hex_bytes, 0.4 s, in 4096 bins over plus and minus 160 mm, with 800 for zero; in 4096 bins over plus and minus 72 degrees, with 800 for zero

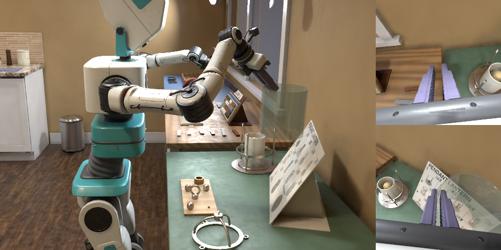R 299 254 1397, 64 67 37, 49 2 -87, 8. L 230 362 1954, 75 65 12, 15 1 -99, 16. Base. Camera 682, 0 27 96, 100 -1 0

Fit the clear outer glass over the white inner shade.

93138C9648A67FC766FF5800800800800800800E05800800800
